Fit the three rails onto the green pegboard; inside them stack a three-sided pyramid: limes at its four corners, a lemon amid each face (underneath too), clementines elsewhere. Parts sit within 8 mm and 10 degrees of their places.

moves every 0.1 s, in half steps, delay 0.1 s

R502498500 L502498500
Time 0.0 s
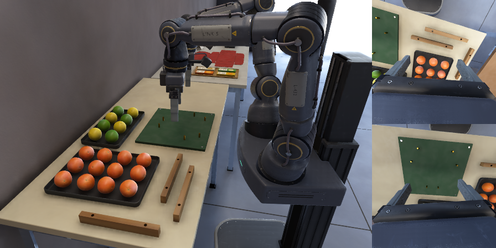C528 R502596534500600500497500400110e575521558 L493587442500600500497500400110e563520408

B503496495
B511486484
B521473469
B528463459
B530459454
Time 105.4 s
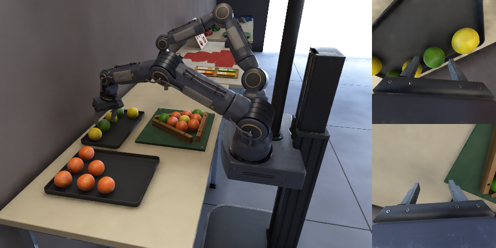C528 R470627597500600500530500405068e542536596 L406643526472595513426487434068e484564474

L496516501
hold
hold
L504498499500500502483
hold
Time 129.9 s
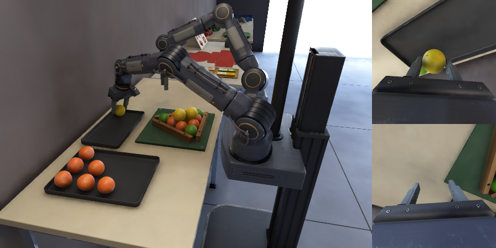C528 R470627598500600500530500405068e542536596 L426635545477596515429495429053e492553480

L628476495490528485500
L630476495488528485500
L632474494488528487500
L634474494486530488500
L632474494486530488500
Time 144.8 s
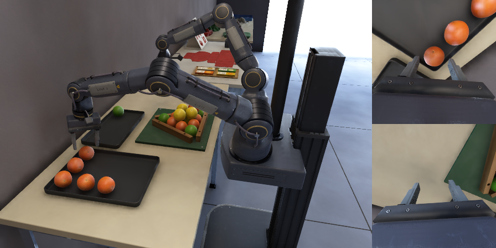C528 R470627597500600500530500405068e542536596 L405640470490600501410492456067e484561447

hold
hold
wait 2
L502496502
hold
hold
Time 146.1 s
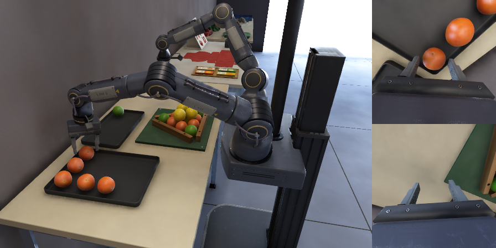C528 R470627597500600500530500405068e542536596 L404647471490599501410491456067e482565448

hold
hold
L502498500500500502483
hold
hold
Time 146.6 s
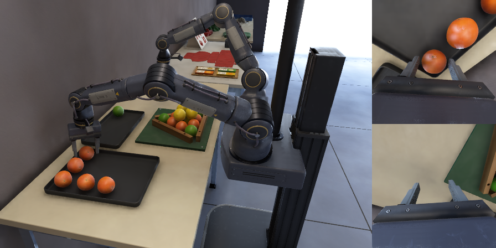C528 R470627597500600500530500405068e542536596 L404648471489599501411491456067e482565448

hold
hold
L502496500
hold
L502496500500500500497
L502498500
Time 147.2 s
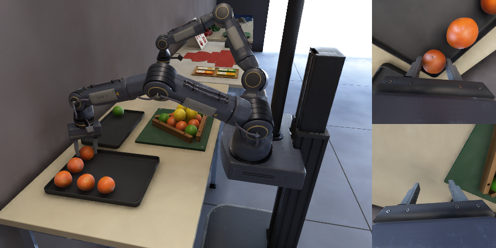C528 R470627597500600500530500405068e542536596 L404647471489599501411491456053e482565448

hold
hold
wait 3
L504476501
L511456507
L534446528500498500500
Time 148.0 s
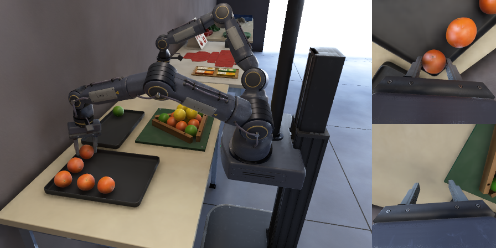C528 R470627597500600500530500405068e542536596 L404643472489599501411491456053e483563448

L559450549500492498500
L582458568500482498500
L593470578499472496500
L600476584499464496500
L600478584499460496500e536454531
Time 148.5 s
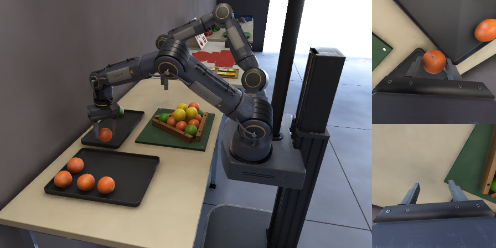C528 R470627597500600500530500405068e542536596 L425634490491600499420492440053e493546454

L600478582501458494500e534462532
L598480582501458494500
L602478585501458494500
L600478584503458496500
L598478582503458496500
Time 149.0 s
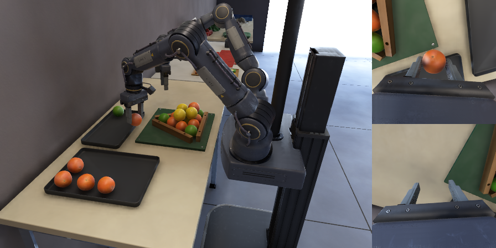C528 R470627598500600500530500405068e542537596 L451629512496600498448496414053e504536463

L600478584503458496500
L602480583503462496500
L597484580503466496500
L586498573502476498500
L572514559502488498500
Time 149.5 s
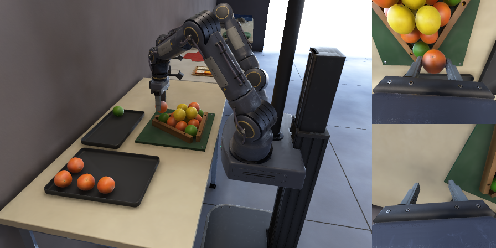C528 R470627598500600500530500405068e542537596 L476625534500600499478499402053e513531474

L543528533
L518534514502498500500
L504536501
L502528498500500500507
L501516496
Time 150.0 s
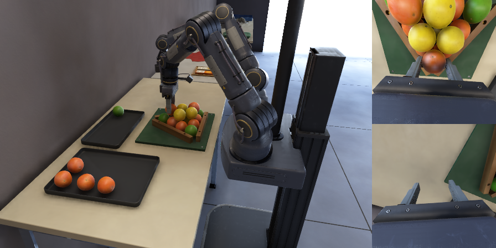C528 R470627598500600500530500405068e542537596 L482634538500600500480500402053e513533480

hold
hold
hold
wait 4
L499498496
hold
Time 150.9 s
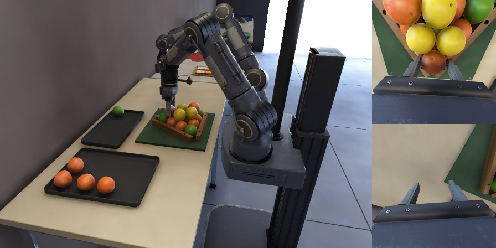C528 R470627598500600500530500405068e542537596 L481634538500600500480500402060e513533480

hold
hold
L502478498
L501456494500500500508
L493440475
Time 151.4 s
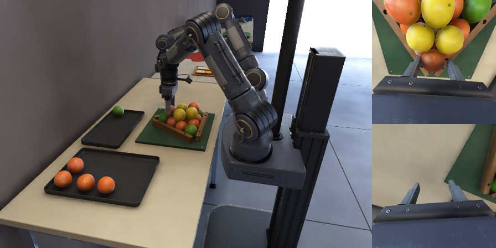C528 R470627598500600500530500405068e542537596 L481630538500600500480500402060e514532478

L481438450
L467454418500504500500
L459476392500508500500
L454496381500514500500
L454508381500516500500
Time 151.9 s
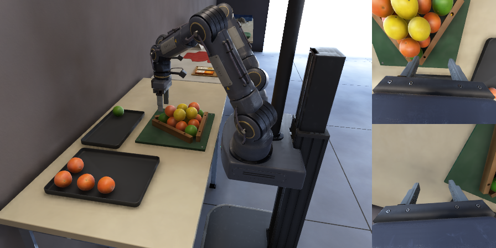C528 R470627597500600500530500405068e542537596 L472621516500600500474500403068e516527461

L454512381500518500500
L454514383500520500500
L454514385500520500500
L454514383498520500500
L454514383498520500500
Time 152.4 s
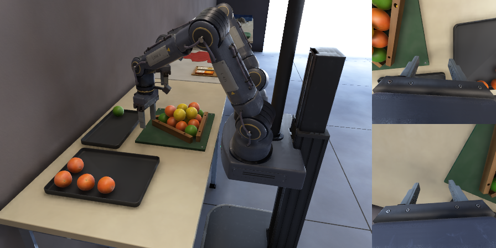C528 R470627597500600500530500405068e542537596 L458625482500600500456500410068e516528446

L454514383500520500500
L454514381500520500500
L454514385500520502500
L454514383500520502500
L454514385500518500500
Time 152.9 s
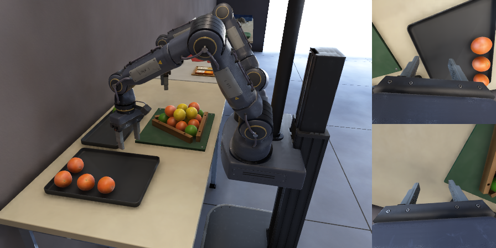C528 R470627597500600500530500405068e542537596 L446629451500600501440501420068e513532435

L452516381498516500500
L455518391498514502500
L463528402500510502500
L471536421
L484540456498502500500
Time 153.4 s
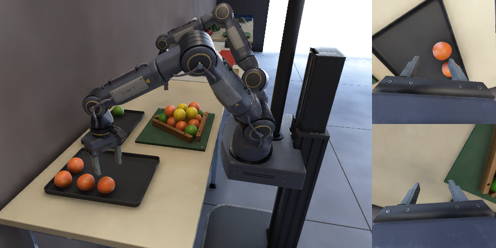C528 R470627597500600500530500405068e542537596 L436636427500600501433501425068e506541427

L494536483
L500522498
hold
hold
hold
hold
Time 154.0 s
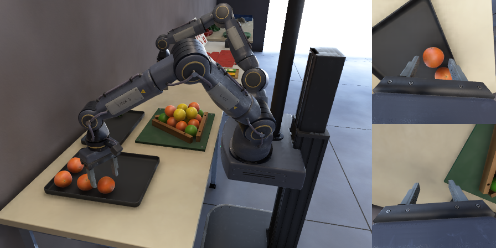C528 R470627597500600500530500405068e542537596 L435641425500600500433500426068e503543426

hold
L502498502
hold
L502498502
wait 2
L502512502
L502526502
L502532502
L502526500
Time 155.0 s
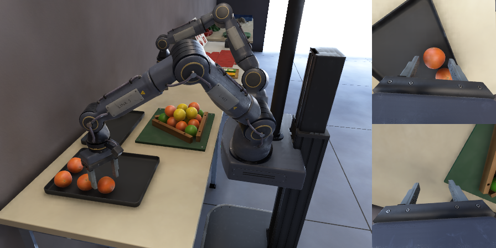C528 R470627597500600500530500405068e542537596 L435645426500600500433500426068e502545426

hold
L502504500
L502498500
L502498500502500500483
hold
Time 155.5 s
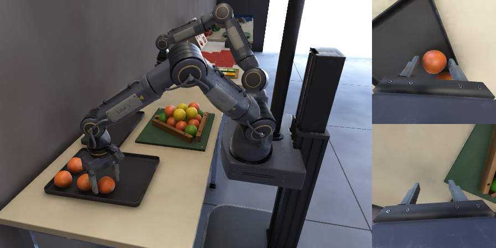C528 R470627597500600500530500405068e542537596 L435647426500600500433501426068e501546426

hold
hold
hold
hold
hold
L502498500500500502496
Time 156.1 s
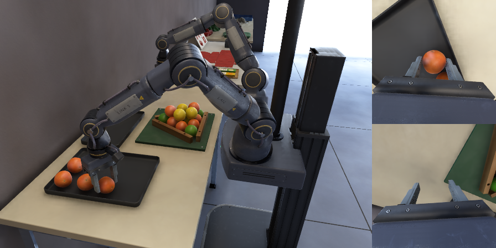C528 R470627597500600500530500405068e542537596 L435647426500600501433501426053e501546426

hold
hold
hold
L504476503
L510456511
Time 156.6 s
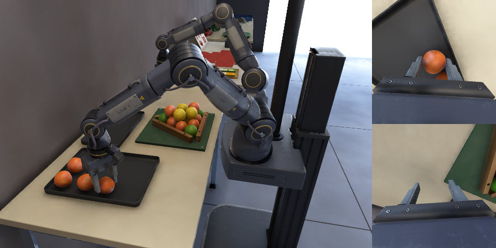C528 R470627597500600500530500405068e542537596 L435646426500600501433500426053e502545426

L525446535
L544452561500502500500
L562460587498508500500
L574472601500514498500
L579478607500518498500
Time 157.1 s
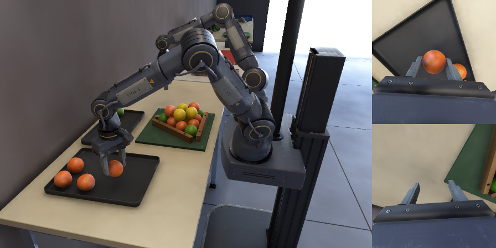C528 R470627597500600500530500405068e542537596 L445636440499600500430499428053e512534431

L577480605500520500500
L576480603500520500500
L577482605500520498500
L577482605502522498500
L577480605502522500500
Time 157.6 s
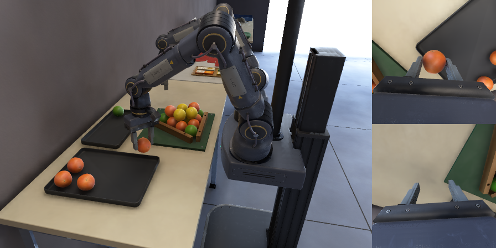C528 R470627597500600500530500405068e542537596 L465631468500600500419500442053e522526437

L579480607500520500500
L577480605500520500500e503494524
L577482605500522498500
L576482603502520498500
L576482603502518500500
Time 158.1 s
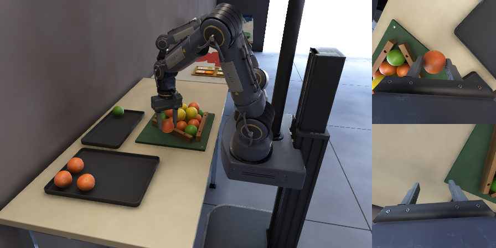C528 R470627597500600500530500405068e542537596 L485626496500600499409500459053e523524444

L576486601500516500500
L566500588500510500500
L554516573
L530528542502502500500
L512536517
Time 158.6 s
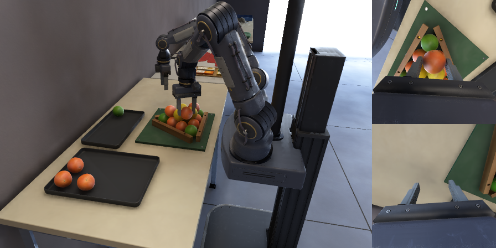C528 R470627598500600500530500405068e542537596 L502627519500600499405499468053e520525457

L504536501
L502528498500500500507
L502516498
hold
L502498498502500500500
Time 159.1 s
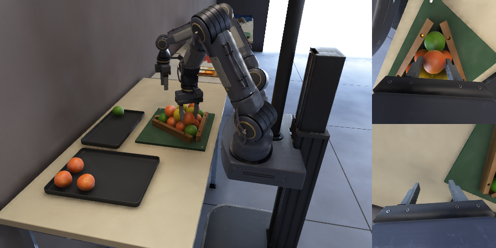C528 R470627598500600500530500405068e542537596 L502634520500600499405499468053e517526461

L502498498
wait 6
L502500498
hold
hold
L500498498
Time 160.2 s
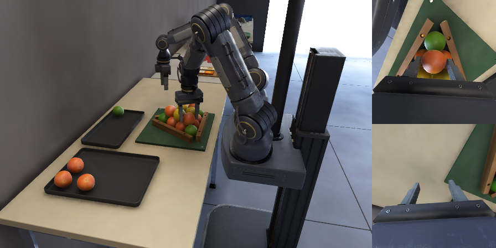C528 R470627597500600500530500405068e542537596 L502634520500600500405500468060e517526460

L500494498
L502478498
L499458494500500500508
L483440478
L464436456
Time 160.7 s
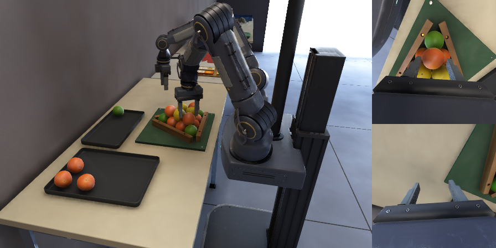C528 R470627598500600500530500405068e542537596 L501626518500600500405500468060e521524456

L441454433500496500500
L422478414500494500500
L413498405500490500500
L412508403498488500500
L415514404498486500500
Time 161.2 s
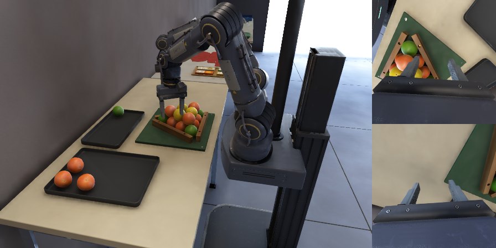C528 R470627597500600500530500405068e542537596 L481621497500600500408500462068e523524443

L417514406500486500500
L415516404500486500500
L415514406500486502500
L413514407498484502500
L413514405498484502500
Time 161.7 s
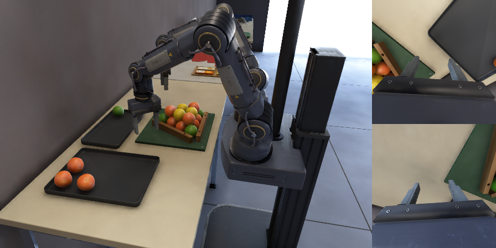C528 R470627597500600500530500405068e542537596 L458625472500600500413500450068e517529437

L413516405498486500500
L415514404500486500500
L415514406500484502500
L417514408500486502500
L417516408498488502500
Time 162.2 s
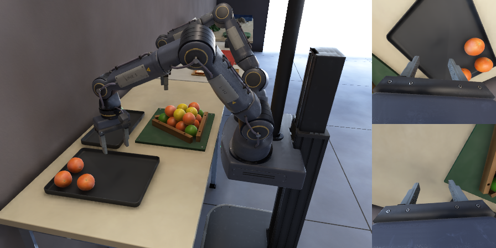C528 R470627597500600500530500405068e542537596 L435629447501600500421501439068e505539433

L420518412498490502500
L429528423500494502500
L443536437500496500500
L467540464
L486538486
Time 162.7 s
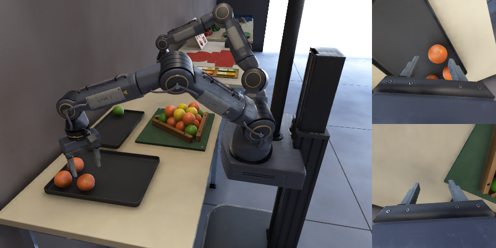C528 R470627597500600500530500405068e542536596 L418639429501600500424501435068e492554430

L497524496
hold
hold
hold
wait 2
L504498503
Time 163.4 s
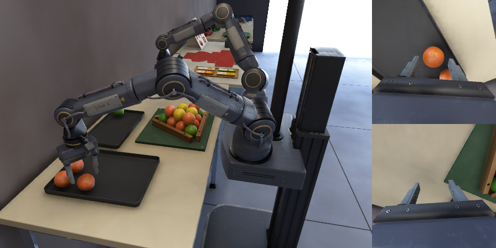C528 R470627597500600500530500405068e542536596 L417641428501600500424500435068e491556430

L504496503
hold
hold
hold
L500514500500500502500
L500528498
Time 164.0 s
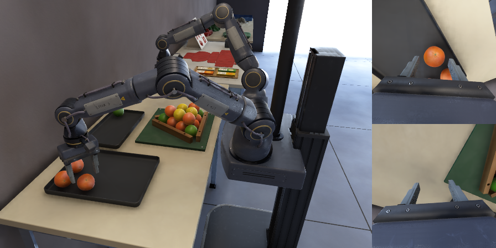C528 R470627597500600500530500405068e542536596 L417642429500600500424500435068e491556430

L502534498
L502526500
L502516502
hold
hold
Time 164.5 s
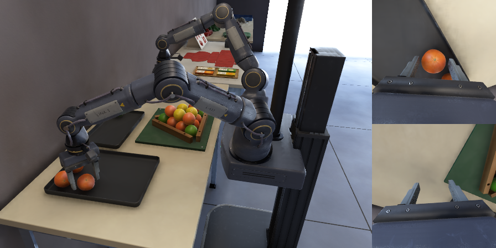C528 R470627597500600500530500405068e542536596 L417648429500600500424500435068e490558429

L502498500500500500483
hold
hold
hold
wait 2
L502496500500500502496
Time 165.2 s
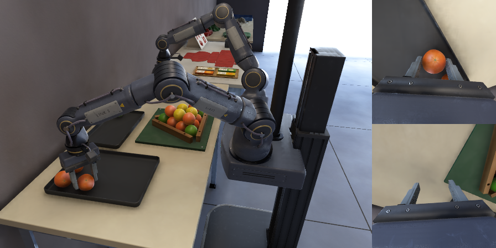C528 R470627597500600500530500405068e542536596 L417648429500600500424500435053e490558429

hold
hold
hold
L504476503
L509456509
